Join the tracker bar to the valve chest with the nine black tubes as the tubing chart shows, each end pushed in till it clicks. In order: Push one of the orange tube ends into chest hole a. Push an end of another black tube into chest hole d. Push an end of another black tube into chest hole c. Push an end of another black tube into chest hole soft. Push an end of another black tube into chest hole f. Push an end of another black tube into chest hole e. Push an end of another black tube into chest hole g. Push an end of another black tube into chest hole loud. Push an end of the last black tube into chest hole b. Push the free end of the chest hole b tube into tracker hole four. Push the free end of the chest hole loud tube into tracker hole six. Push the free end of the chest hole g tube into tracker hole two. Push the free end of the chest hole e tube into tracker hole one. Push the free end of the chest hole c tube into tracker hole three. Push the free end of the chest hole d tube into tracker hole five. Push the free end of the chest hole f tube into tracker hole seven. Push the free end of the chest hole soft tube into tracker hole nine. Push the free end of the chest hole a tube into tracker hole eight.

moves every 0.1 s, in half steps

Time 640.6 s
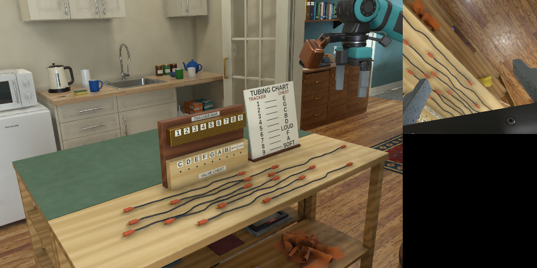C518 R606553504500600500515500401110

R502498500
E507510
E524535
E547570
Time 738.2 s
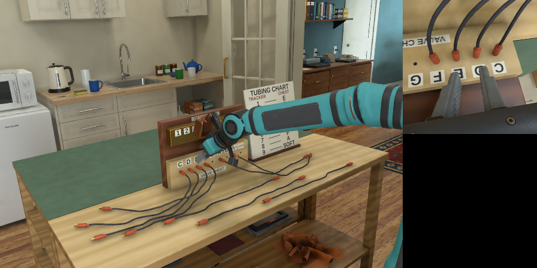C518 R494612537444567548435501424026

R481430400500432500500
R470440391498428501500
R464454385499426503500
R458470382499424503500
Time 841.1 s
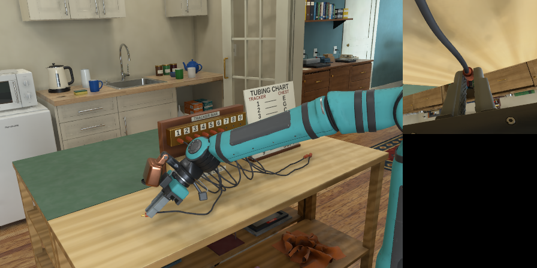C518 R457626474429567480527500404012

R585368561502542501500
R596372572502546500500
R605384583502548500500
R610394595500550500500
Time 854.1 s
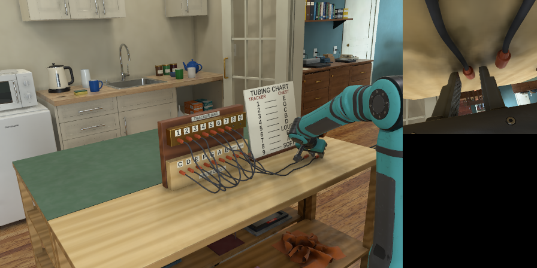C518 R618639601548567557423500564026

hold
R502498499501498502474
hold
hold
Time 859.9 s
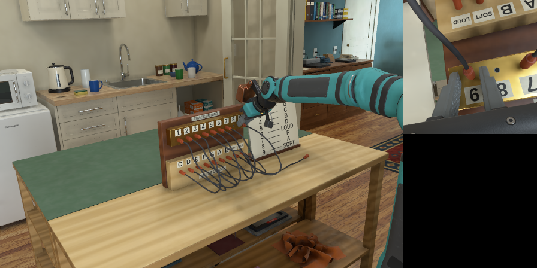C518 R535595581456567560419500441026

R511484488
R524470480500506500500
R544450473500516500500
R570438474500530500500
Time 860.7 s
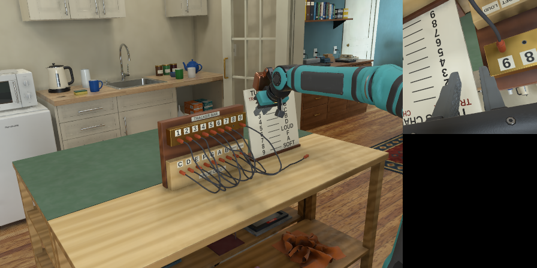C518 R552584578471567569408500462026

R640520547500568500500
R632540548501568498500
R625558549500568498500
R618572547500568498500
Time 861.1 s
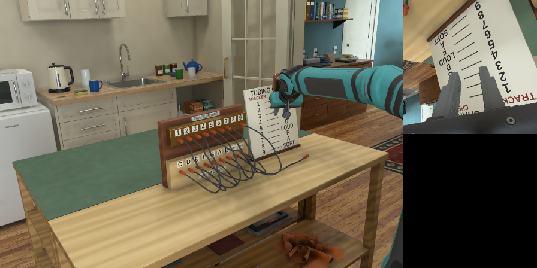C518 R573587585496567574400499496026

R610586544502568498500
R602598541502568498500
R592614538502568498500
R582624534499566498500
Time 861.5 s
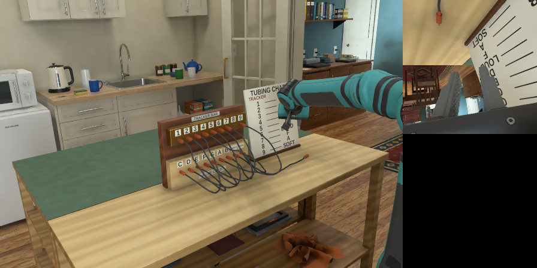C518 R591603593525567570406499535026

R568628528500562500500
R554622521500554500500
R538602513502542499500
R524578507501528497500
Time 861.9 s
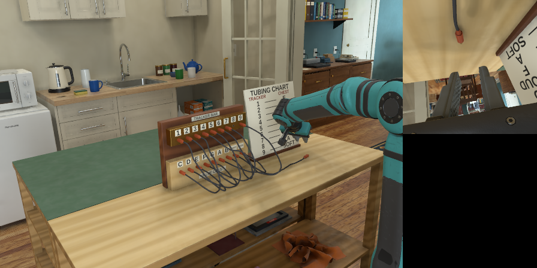C518 R600621597545567559421499561026

R512550503499516498500
R507526499
hold
hold
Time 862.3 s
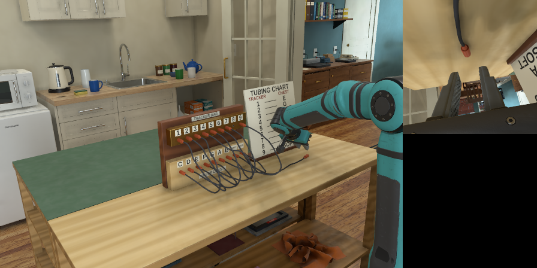C518 R601628597549567555425500566026

hold
R513524512
R526548523
R532562530
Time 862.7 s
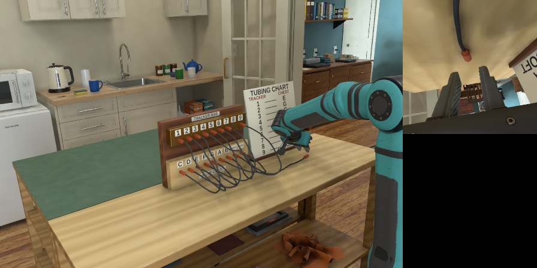C518 R603632599549567555425500567026

R530556527
R520538517
R512522508
hold
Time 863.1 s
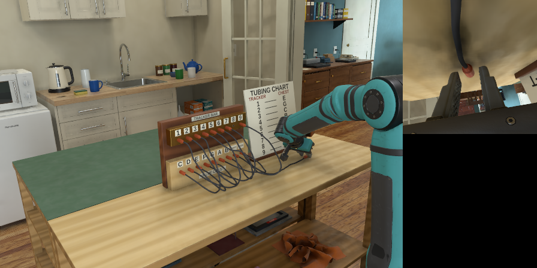C518 R606639602549567555425500567026

R503504500
hold
hold
hold
R501498499500500500474
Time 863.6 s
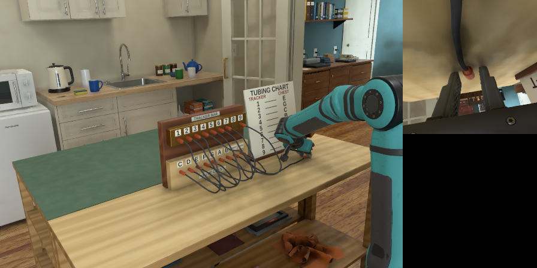C518 R606639602549567555425500566026

hold
hold
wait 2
R501494499
R501486499
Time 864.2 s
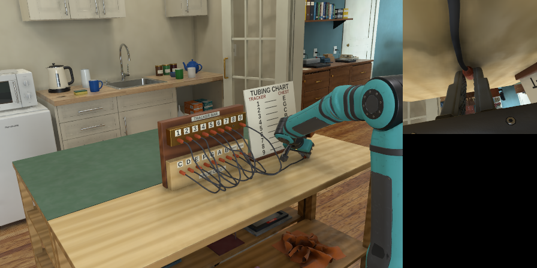C518 R606639602549567555425500566012

R500466494501496501500
R498444491501490501500
R490412480501480501500
R481386469500468500500
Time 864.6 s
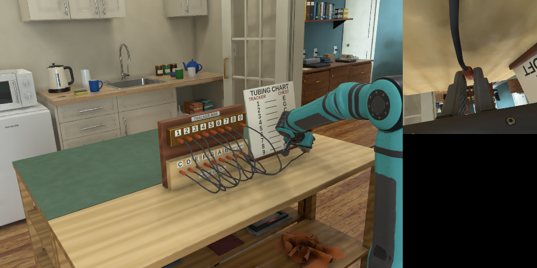C518 R605631601546567558421500562012

R466366455500458500500
R452358443502448499500
R434358433503442501500
R421364426501438502500
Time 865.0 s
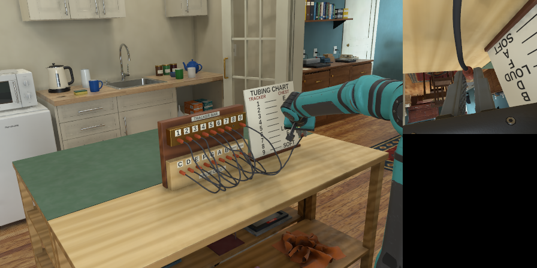C518 R598610593529567568408500539012

R405374421501434502500
R392388419500432500500
R379404418500430500500
R368420417500430502500
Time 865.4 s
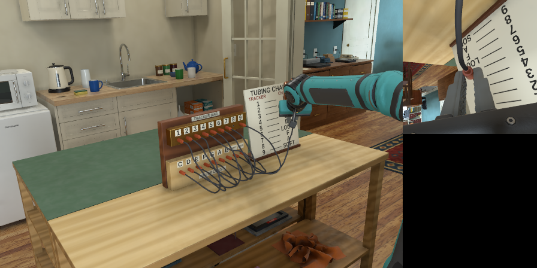C518 R581593580504567574400501505012

R356438419500430502500
R346456422500430502500
R335478433500432502500
R331500447500434502500
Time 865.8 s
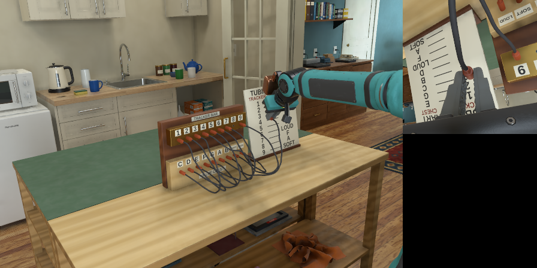C518 R557586569478567571405501469012

R340522470499440502500
R358538492499448502500
R390546513498460504500
R423542524498472504500
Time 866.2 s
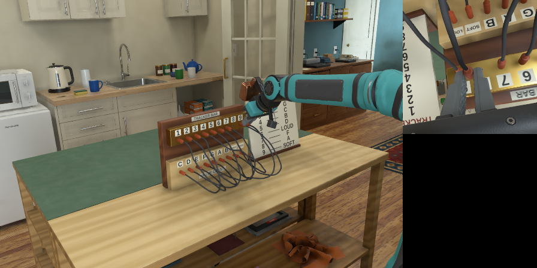C518 R536591568460567563416501445012

R457530523
R480518515
hold
R499502502
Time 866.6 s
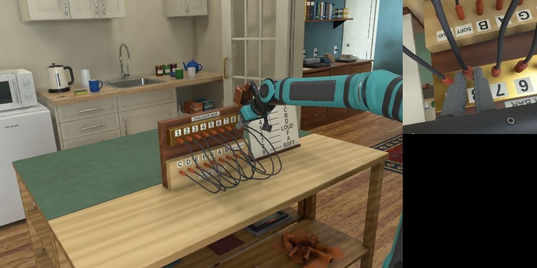C518 R532594570456567560419500441012

hold
hold
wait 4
R500496500
R498496503
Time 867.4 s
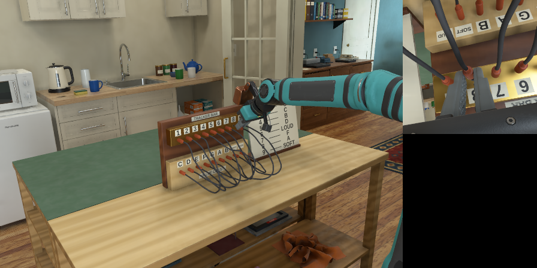C518 R531595570456567560419500441012

R494496508
R495498511
R493498513
R493496513
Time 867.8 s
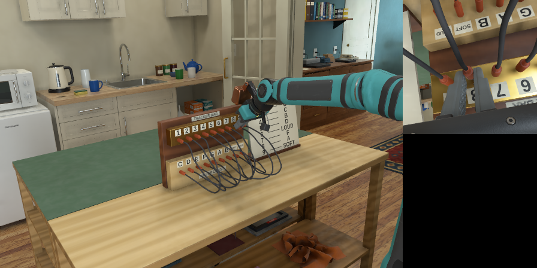C518 R530595572456567560419500441012

R492496511
R492498511
R493498510
R492498511
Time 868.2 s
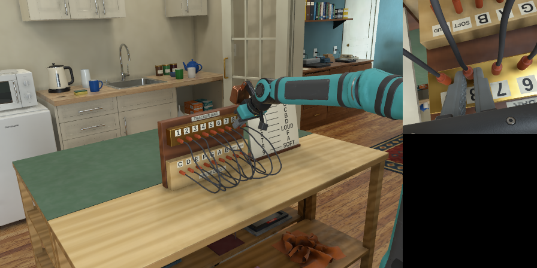C518 R529595574456567560419500441012

R492498511
R492498511
R492498511
R496498509
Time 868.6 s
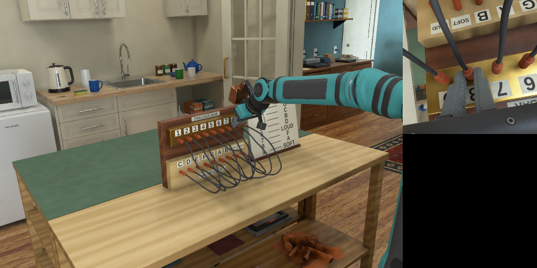C518 R528595575456567560419500441012

R500498503
R503498500
hold
hold
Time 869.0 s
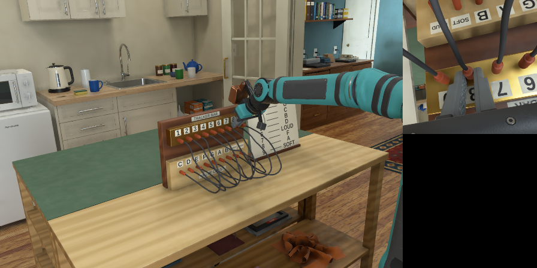C518 R528595576456567560419500441012

R501498498500500500514
hold
hold
hold
R505492494
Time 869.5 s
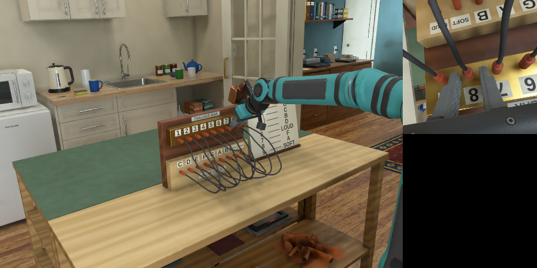C518 R528595576456567560419500441026

R511482485
R520468470
R530448448
R538434421
